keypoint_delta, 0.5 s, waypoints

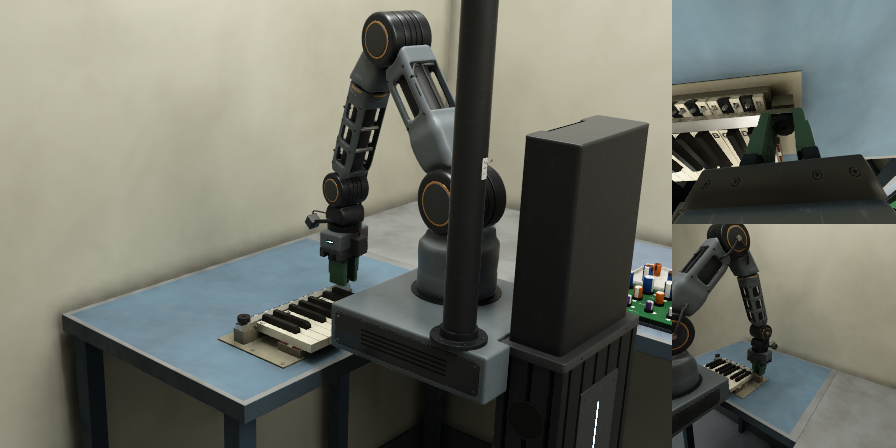R 28 677 1786, 0 100 0, 61 0 79, 24. Base. Camera 735, 1 30 95, 100 -2 0

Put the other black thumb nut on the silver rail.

R500500500495500485505500515
